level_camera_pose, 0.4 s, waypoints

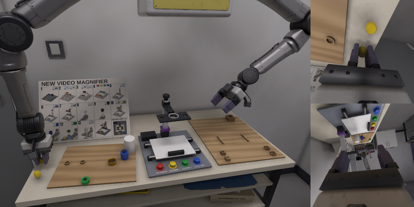R 296 353 779, -68 70 -22, 29 -2 -96, 76. L -461 534 621, 0 100 0, -98 0 -22, 20. Base. Camera 584, 0 41 91, 100 -1 0
R574588445432570478529498404076 L385634405500600500402500478020 B500500500

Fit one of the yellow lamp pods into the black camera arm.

L420618413500600500403500478015
